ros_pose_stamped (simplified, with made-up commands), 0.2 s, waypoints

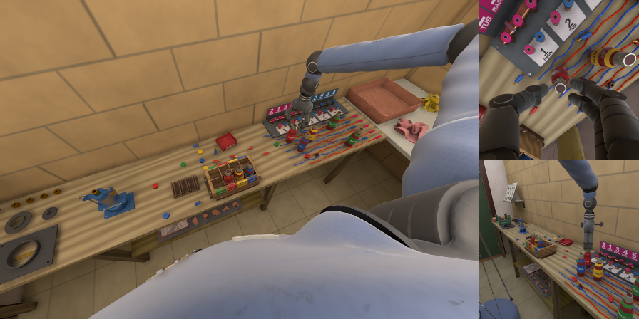R 748 -533 985, 0 0 -100, -66 -75 0, 36, tips 0 -30 176, 15 28 178, -15 28 178. Base. Head -15 57. Camera 125 -27 1725, 52 -14 -84, -26 -97 0
pose: {position: {x: 0.7478, y: -0.5331, z: 0.9853}, orientation: {x: -0.935, y: 0.354, z: 0.002, w: 0.000}}
gripper: {position: 0.0357}
thumb: {thumb_x: 0.0000, thumb_y: -0.0299, thumb_z: 0.1763}
index: {index_x: 0.0152, index_y: 0.0281, index_z: 0.1782}
middle: {middle_x: -0.0152, middle_y: 0.0285, middle_z: 0.1782}
base: {forward: 0.0000, left: 0.0000, turn_left: 0.000}
head: {pan: -0.260, tilt: 0.994}

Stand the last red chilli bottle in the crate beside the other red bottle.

pose: {position: {x: 0.7476, y: -0.5336, z: 0.9715}, orientation: {x: -0.935, y: 0.354, z: 0.000, w: 0.001}}
gripper: {position: 0.0358}
thumb: {thumb_x: 0.0000, thumb_y: -0.0296, thumb_z: 0.1771}
index: {index_x: 0.0152, index_y: 0.0282, index_z: 0.1781}
middle: {middle_x: -0.0152, middle_y: 0.0286, middle_z: 0.1781}
